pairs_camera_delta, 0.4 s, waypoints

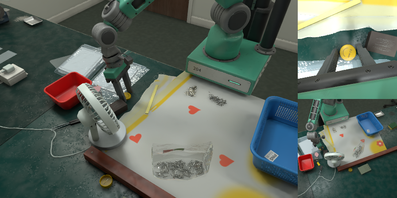R -91 -19 989, 23 77 60, -39 63 -67, 50. Camera 681, -1 -73 -69

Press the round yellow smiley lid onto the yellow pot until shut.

position x=+0 y=+0 z=+0 rotation rx=+0.0 ry=-0.1 rz=+0.0 grip=-40
